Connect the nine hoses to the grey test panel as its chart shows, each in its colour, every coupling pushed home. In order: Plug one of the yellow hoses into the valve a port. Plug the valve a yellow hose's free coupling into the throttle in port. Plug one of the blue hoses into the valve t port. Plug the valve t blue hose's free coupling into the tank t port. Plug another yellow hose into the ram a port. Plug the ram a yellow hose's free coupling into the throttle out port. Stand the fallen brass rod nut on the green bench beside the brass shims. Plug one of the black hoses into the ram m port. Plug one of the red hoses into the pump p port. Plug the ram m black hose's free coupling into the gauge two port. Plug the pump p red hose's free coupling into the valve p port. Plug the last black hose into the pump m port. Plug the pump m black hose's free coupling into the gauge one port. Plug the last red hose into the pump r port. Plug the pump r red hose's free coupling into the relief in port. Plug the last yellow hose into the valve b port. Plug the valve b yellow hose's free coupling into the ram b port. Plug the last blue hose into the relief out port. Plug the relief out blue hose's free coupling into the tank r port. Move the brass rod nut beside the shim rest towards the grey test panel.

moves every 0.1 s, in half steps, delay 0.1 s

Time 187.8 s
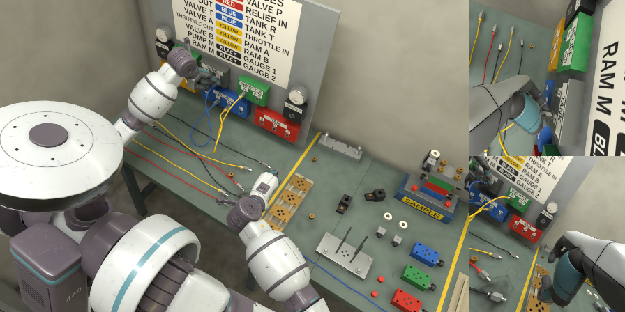C554 R534780418524591535551458575019t524531633i525585635m509554592e565747278 L485760538580549534556419483000t514448650i524422656m509444579e384774454

hold
L502500502t513463480i509551472
L507500507504502499500t506481493i503527491
L514500510506502497500t501500500i500500501
Lt501500500i501499500
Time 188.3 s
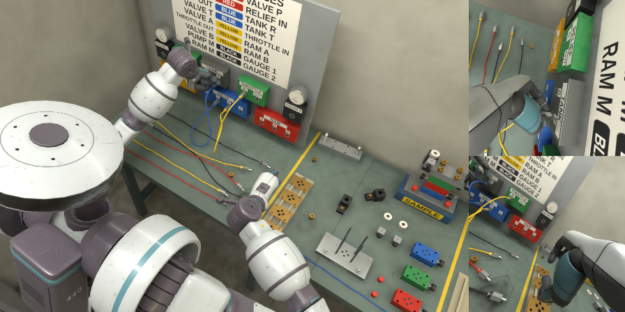C554 R534780418524591535551458575019t524531633i525585635m509554592e565747278 L485760538580549534557419483000t513448650i524422656m509444579e384774454

Lt502501500
L509504507t501501500i501501499
L505502503t501502500i501501499
L485494492t502507500i501498499m500500502
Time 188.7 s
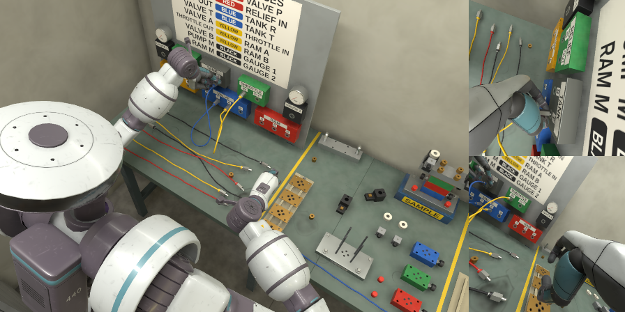C554 R534780418524591535551458575019t524531633i525585635m509554592e565747278 L486760539581548534556419482000t513450650i523418656m509444579e385774454

L464486479502500498500t505514502i500496499m500501507
L459484472509492492500t506514503i499495499m500500507
L469490473517486489500i498499499m500500507e460532468
L480496477520484489500t503505502i499502500m500500507e467536461
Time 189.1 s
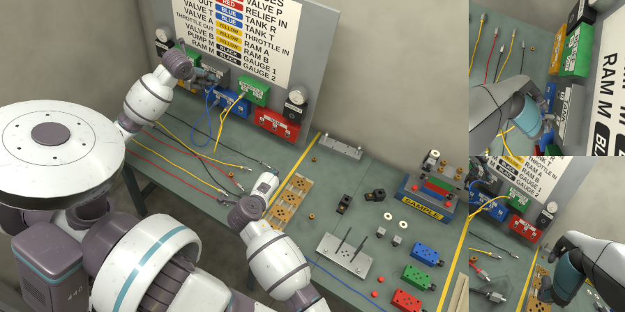C554 R535780419524591535551458575019t524531633i525585635m509554592e565747278 L480758536581545538554418480012t518462652i524414655m509445584e380777452

L485498480522482488500t502502501m500501506e487544447
L487502482522480488500i500502500e509554432
L487502482522480486500m500500502e522556422
L487498482522482486500e527554417
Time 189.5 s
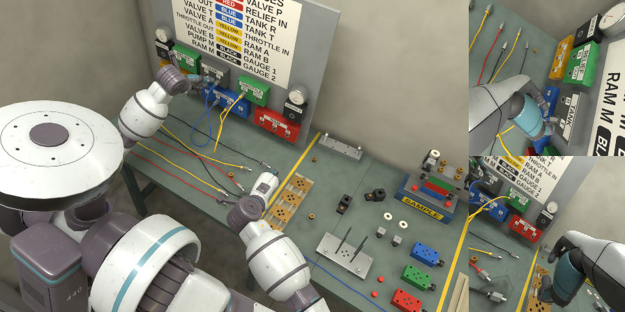C554 R535781419524591535551458575019t524531633i525585635m509554592e565747278 L476757532578531554551418474016t521467653i523416655m509446592e377786441

L485500482520482489500e529548416
L488502486517484491500e527538429
L492500491513486492500e522526446
L497502494507492495500e513516469
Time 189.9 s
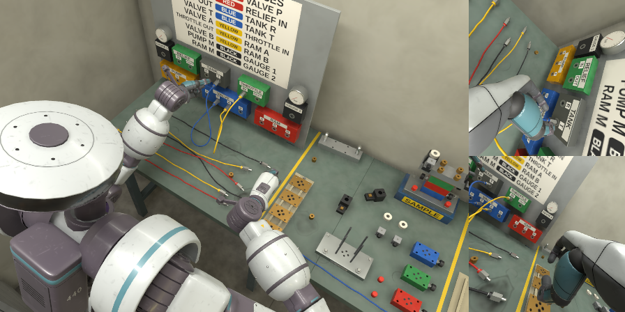C554 R535780418524591535551458575019t524531633i525585635m509554592e565747278 L473756529573516566547418468016t521467653i523416655m509446592e382796425

hold
hold
hold
hold
